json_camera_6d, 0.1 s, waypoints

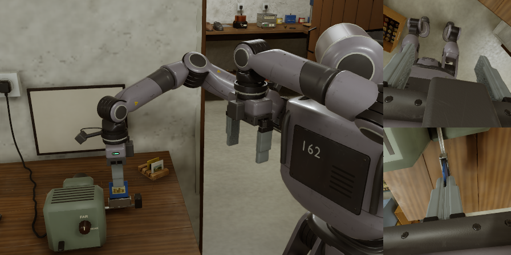R -199 147 1086, 0 93 38, -18 -37 91, 2. L 124 46 895, 0 93 38, -52 -32 79, 94. Camera 1540, 0 -93 -38
{"right": {"position": [-0.199, 0.147, 1.086], "rotation": [-0.984, 0.066, -0.168, -0.180, -0.373, 0.910], "gripper": 0.002}, "left": {"position": [0.124, 0.046, 0.895], "rotation": [-0.854, 0.194, -0.483, -0.521, -0.324, 0.790], "gripper": 0.094}}

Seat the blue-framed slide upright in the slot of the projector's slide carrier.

{"right": {"position": [-0.199, 0.166, 1.093], "rotation": [-0.984, 0.063, -0.169, -0.180, -0.366, 0.913], "gripper": 0.000}, "left": {"position": [0.124, 0.046, 0.895], "rotation": [-0.854, 0.193, -0.483, -0.521, -0.323, 0.790], "gripper": 0.094}}
